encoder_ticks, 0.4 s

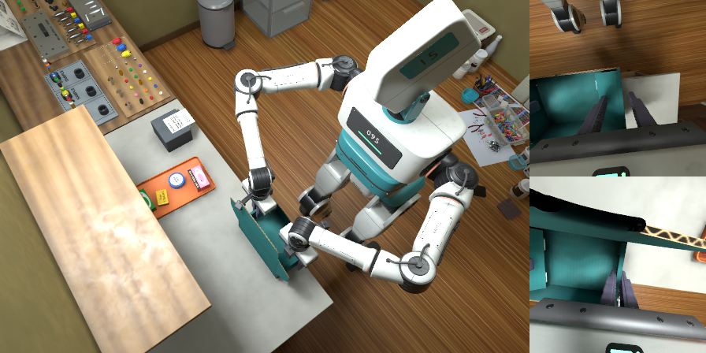R joints 92 28 -104 94 -90 76 -114, 472 -113 838, 0 0 -100, -1 -100 0, 8. L joints 93 24 -103 91 -88 80 -113, 478 99 857, 0 4 -100, -1 100 4, 52. Torso joints 340. Base. Camera 807 281 2120, -31 -34 -89, -80 60 4
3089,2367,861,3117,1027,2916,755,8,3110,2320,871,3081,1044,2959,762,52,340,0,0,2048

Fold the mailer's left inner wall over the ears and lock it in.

3089,2368,861,3117,1027,2915,749,0,3072,2348,861,3085,1021,2912,742,38,340,0,0,2048
